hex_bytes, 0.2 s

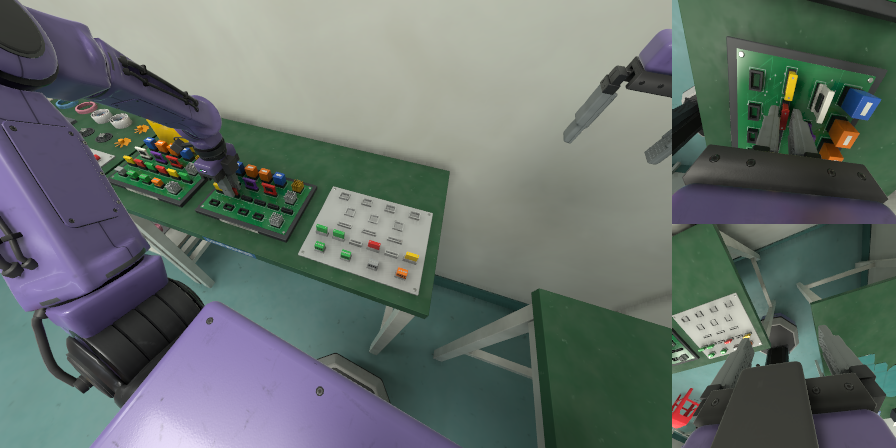R 405 221 304, 0 100 0, 89 0 -46, 94. L -292 501 475, 0 100 0, 35 0 94, 18. Camera 542, 0 82 58, 100 0 0

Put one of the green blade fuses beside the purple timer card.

8007FF8008008008000007AA7F9748800800800CF5
